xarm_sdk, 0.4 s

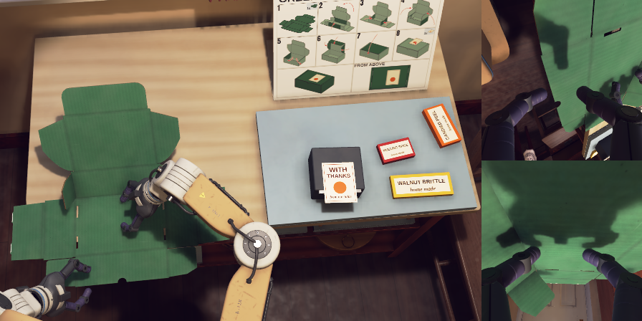R 483 -56 24, -4 59 -81, -100 -7 0, 51, tips 0 -34 146, 0 33 146. L 313 23 43, 39 -38 -84, 90 -2 43, 35, tips 0 26 146, 0 -26 147. Base. Camera 65 -317 1389, 37 -2 -93, -3 -100 1
right.set_servo_cartesian([483.3, -56.3, 23.8, -179.9, 36.0, -86.2])
right.set_gripper_position(341)
right.move_thumb(0.0, -34.0, 146.0)
right.move_index(0.0, 33.2, 146.3)
left.set_servo_cartesian([312.5, 22.6, 42.8, 153.1, 19.8, 78.9])
left.set_gripper_position(236)
left.move_thumb(0.0, 26.0, 146.0)
left.move_index(0.0, -25.5, 146.7)
base.move(0.0, 0.0, 0.0)

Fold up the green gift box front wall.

right.set_servo_cartesian([486.5, -56.8, 23.4, -179.9, 36.1, -86.2])
right.set_gripper_position(190)
right.move_thumb(0.0, -22.0, 146.0)
right.move_index(0.0, 22.2, 146.3)
left.set_servo_cartesian([313.7, 22.5, 24.5, 153.1, 19.8, 78.9])
left.set_gripper_position(233)
left.move_thumb(0.0, 25.3, 145.9)
base.move(0.0, 0.1, 0.0)
